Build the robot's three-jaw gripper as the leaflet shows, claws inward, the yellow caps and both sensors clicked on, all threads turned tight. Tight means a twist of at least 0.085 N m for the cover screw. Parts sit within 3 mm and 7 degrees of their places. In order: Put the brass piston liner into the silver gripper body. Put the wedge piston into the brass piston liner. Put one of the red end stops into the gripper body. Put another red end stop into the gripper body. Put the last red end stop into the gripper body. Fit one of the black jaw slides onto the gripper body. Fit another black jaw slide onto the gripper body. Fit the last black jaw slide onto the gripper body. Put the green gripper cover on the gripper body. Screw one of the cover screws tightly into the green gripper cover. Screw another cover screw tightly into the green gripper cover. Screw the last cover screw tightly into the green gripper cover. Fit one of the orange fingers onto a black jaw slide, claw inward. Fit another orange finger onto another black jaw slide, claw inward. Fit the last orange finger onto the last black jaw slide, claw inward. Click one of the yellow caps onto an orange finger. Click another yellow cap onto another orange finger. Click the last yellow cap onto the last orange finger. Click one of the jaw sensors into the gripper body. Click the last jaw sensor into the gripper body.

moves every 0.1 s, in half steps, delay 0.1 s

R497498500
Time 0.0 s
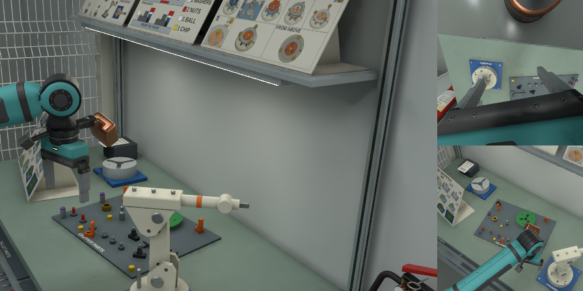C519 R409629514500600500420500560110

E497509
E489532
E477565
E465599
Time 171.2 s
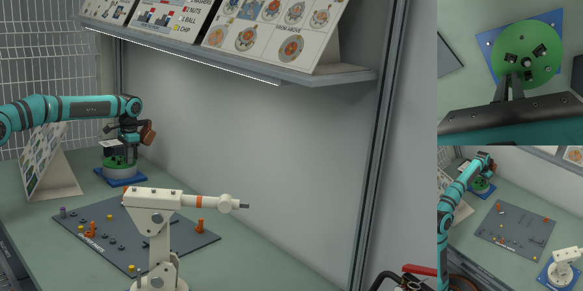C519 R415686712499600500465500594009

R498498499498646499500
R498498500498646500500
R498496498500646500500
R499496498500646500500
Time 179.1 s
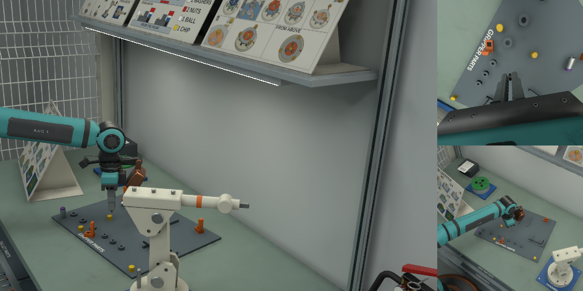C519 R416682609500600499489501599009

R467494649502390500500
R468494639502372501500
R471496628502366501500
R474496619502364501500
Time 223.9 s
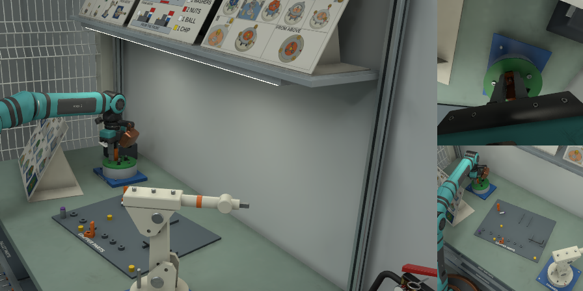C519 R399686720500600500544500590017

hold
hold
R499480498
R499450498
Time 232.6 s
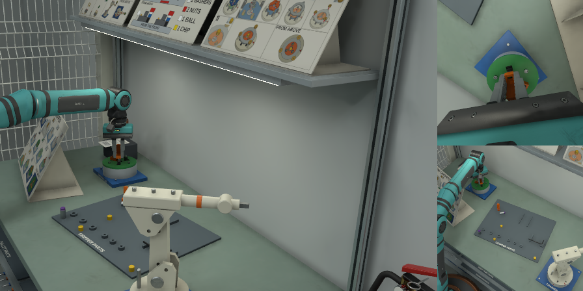C519 R406679710500600500400500493017

R500512498
R498512500
R498512500
R498510498
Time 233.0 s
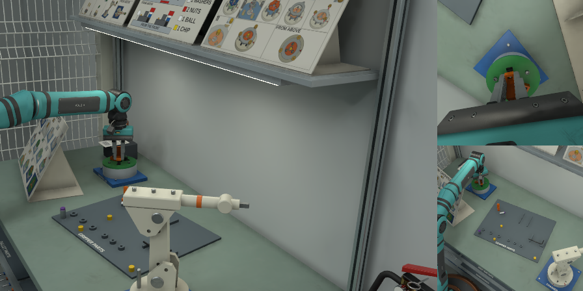C519 R406682710500600500400500493017

R498506498
hold
hold
hold
R498506498
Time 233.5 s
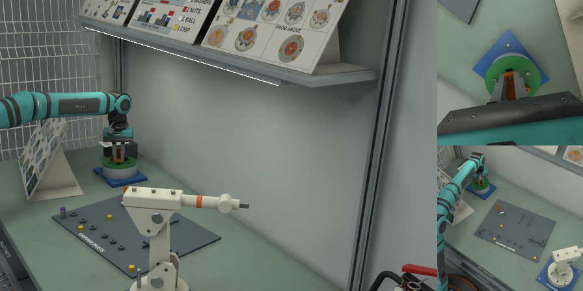C519 R406683710500600500400500493017

R500514498
R500514498
hold
hold
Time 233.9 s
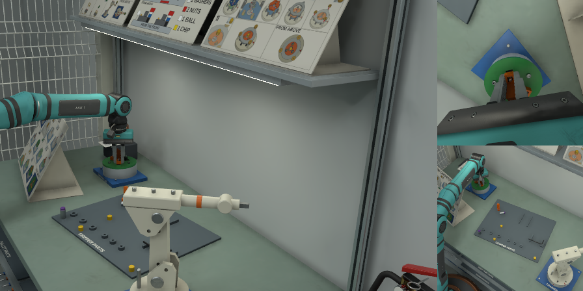C519 R406685709500600500400500493017

hold
R498498500500500500512
hold
hold
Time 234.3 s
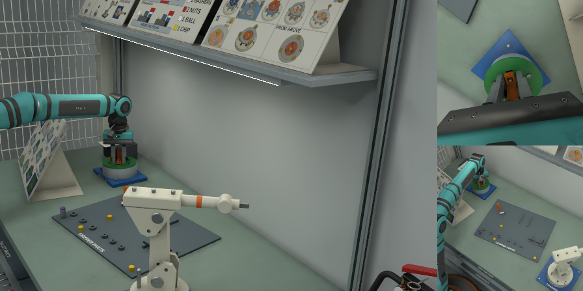C519 R406685710500600500400500493029

hold
R498492498
R498472494
R501450488500506500500
R508444464500538500500
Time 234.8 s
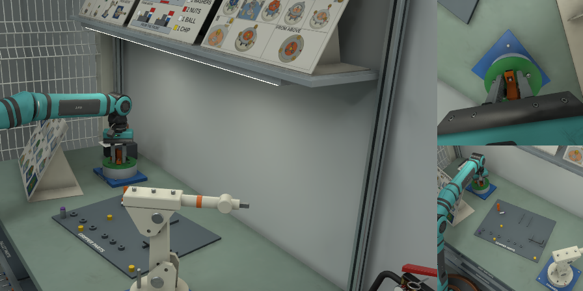C519 R406682709500600500400500494029

R514452439500576500500
R517468422500606500500
R518482420500622498500
R517492425499628498500
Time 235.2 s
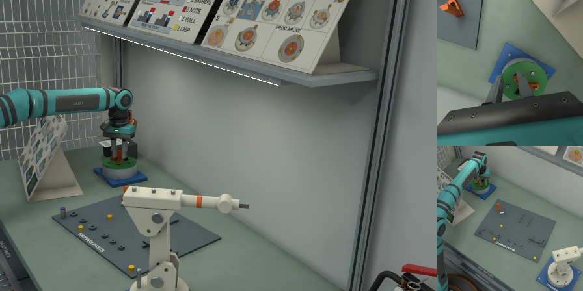C519 R409676698500600500410500543029

R516496430499630498500
R514496435500630500500
R515498437500630500500
R513496437500630500500
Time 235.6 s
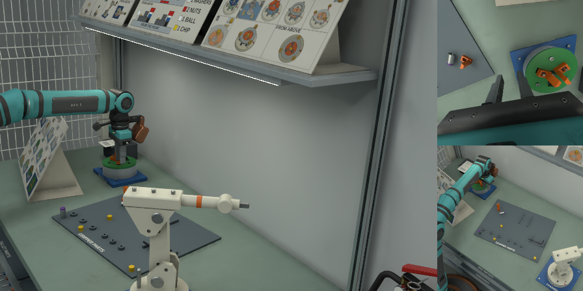C519 R412676687500600500463500593029

R513498439498630499500
R513498439498630500500
R512496440500630498500
R513498439500628498500
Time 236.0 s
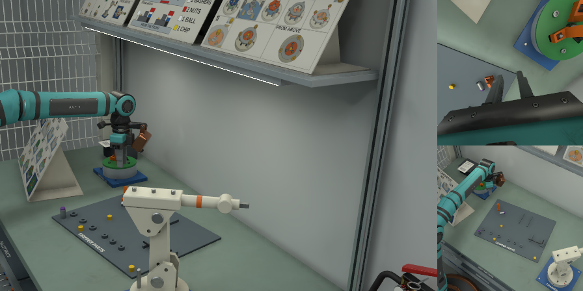C519 R414676677500600500537500593029

R514498437500628500500
R515498434500630500500
R515500431500630500500
R516508425500628500500
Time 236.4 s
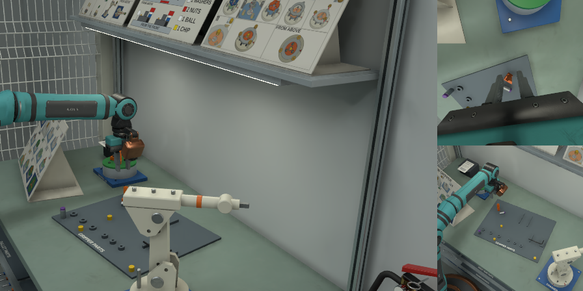C519 R417676666500600500590500543029

R516522425500622500500
R512546441500596500500
R507560462498564500500
R501552484498532500500
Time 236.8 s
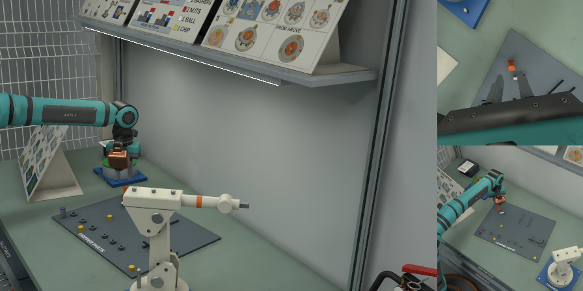C519 R419682656500600501599500485029

R499530494
hold
hold
hold
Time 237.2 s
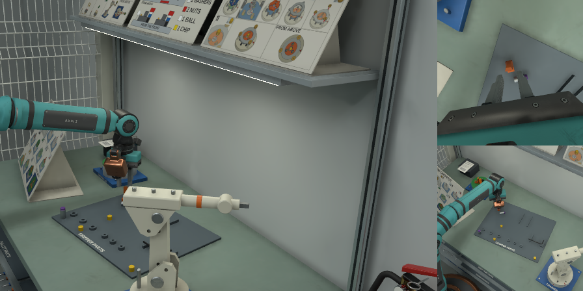C519 R420686656500600500598500480029

R500520498
R500544498
R500560498
R498560500
R498548498
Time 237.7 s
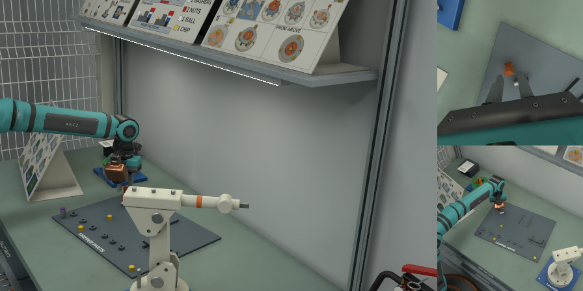C519 R420694655500600500598500480029

R498536500
R498520498
hold
hold
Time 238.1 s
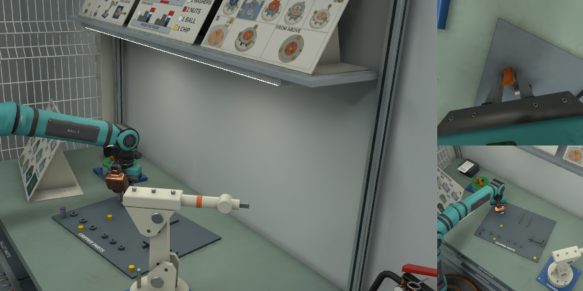C519 R420700655500600500598500480029

hold
R498498500500500500471
hold
hold
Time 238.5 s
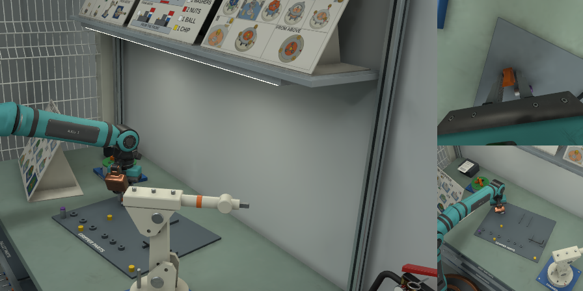C519 R420700655500600500598500480017

hold
R498492500
R498470500
R498442502500496500500
R500418522500484500500
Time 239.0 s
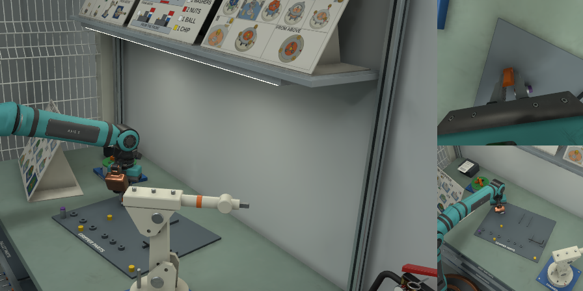C519 R420698656500600500598500480017

R506412548500464500500
R513426585500434500500
R520448610500406500500
R521468621502386500500
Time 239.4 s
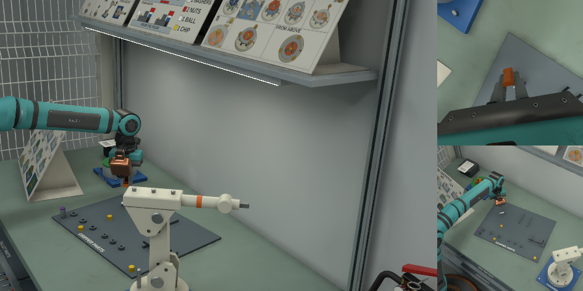C519 R421685664500600499600500504017

R520478621502376500500
R518480616502372501500
R516482611502372501500
R510484609503372500500
